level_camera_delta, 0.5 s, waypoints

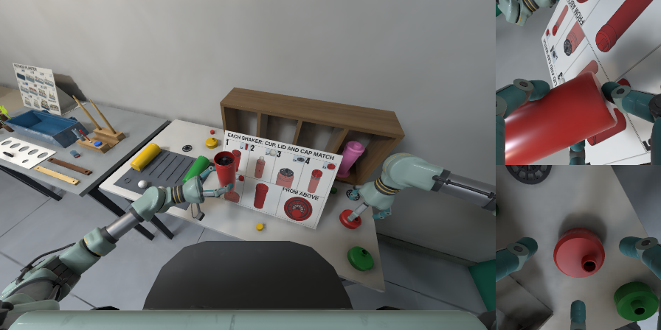R 415 571 284, 0 100 0, 8 0 -100, 91, tips 0 -54 147, 47 27 147, -47 27 147. L -73 482 348, 95 0 31, 0 100 0, 60, tips 0 34 146, 34 -21 146, -33 -21 146. Base. Head 0 48. Camera 1446, 0 75 67, 100 0 0

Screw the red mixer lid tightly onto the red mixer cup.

R491553493499500499501t500500500i500500500m501500500 L500500500500500500485t500489497i466509486m533510486 B500500500 E501500
